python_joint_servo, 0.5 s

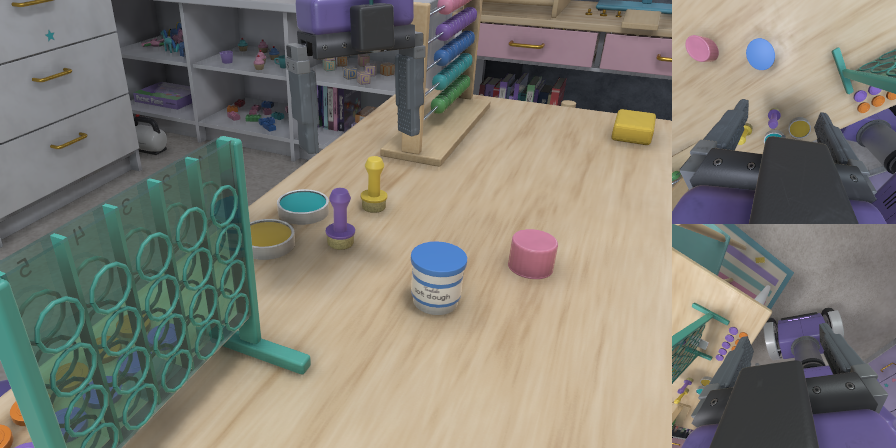R joints -41 39 -7 88 -13 65 42, 423 73 260, 0 0 -100, 0 -100 0, 94. L joints 54 14 -19 99 5 47 -71, 192 603 176, 11 1 -99, 7 -100 0, 94. Torso joints 53. Camera 703 414 387, -82 26 -50, 31 95 -1
right.servo_j([-0.723, 0.682, -0.128, 1.540, -0.224, 1.138, 0.732])
right.gripper.move(0.094)
left.servo_j([0.939, 0.236, -0.329, 1.727, 0.094, 0.816, -1.243])
left.gripper.move(0.094)
torso.move(0.053)

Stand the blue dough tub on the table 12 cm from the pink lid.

right.servo_j([-0.722, 0.681, -0.128, 1.541, -0.224, 1.138, 0.731])
left.servo_j([1.080, 0.512, -0.239, 1.478, 0.348, 0.742, -1.357])
